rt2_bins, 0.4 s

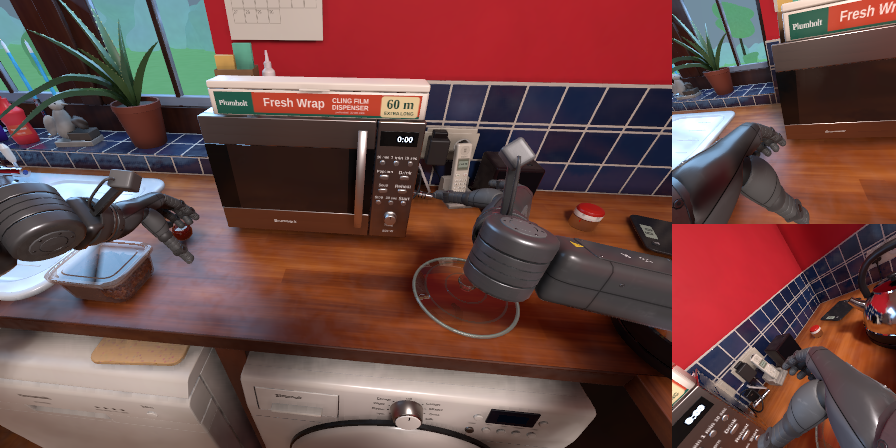R 530 -233 1142, 93 23 -30, 24 -97 0, 92, tips 15 -13 122, 21 95 125, 4 93 125, -12 93 122, -28 94 107. L 523 279 1052, 27 -44 -85, -95 -28 -16, 89, tips 15 11 123, 21 -94 126, 4 -92 125, -13 -91 122, -27 -93 108. Base. Head 0 34. Camera 103 1 1391, 80 0 -60, 0 -100 0

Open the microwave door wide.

0 135 151 111 127 125 134 66 128 139 129 128 125 128 128 127 128 128 126 128 128 122 130 126 55 139 82 114 164 98 128 117 128 128 133 128 128 134 128 128 135 128 129 132 129 128 128 128 128 128
